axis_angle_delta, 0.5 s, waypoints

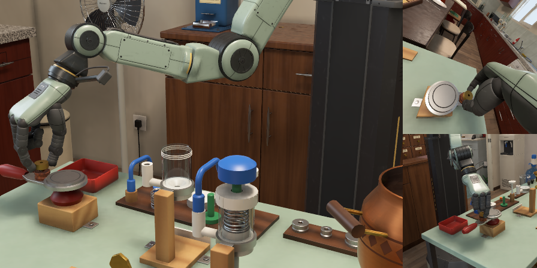R 733 -188 118, 0 0 -100, 99 -11 0, 12, tips 19 35 148, 21 79 150, 8 53 84, -14 49 76. Camera 1268 853 563, -65 -69 -33, -73 69 0

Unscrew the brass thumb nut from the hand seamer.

position: 0.1 0.0 0.0; rotation: 0.24 0.96 0.13 0.3; gripper: 0.0; thumb: -0.3 2.0 -0.5; index: 0.4 -2.0 -0.6; middle: 0.0 0.0 0.0; ring: 0.0 0.0 0.0
